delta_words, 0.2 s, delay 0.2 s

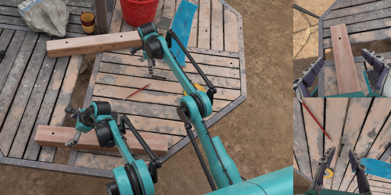R 94 1230 922, 16 99 -3, 13 1 99, 46. L -262 1197 550, -56 83 5, 6 -1 100, 116. Camera 1307, 4 85 52, 100 -5 0

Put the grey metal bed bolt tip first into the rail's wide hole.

R down 2 away 2 ccw 1 tipright 1 L left 1 down 1 near 1 tipnear 1 tipleft 1
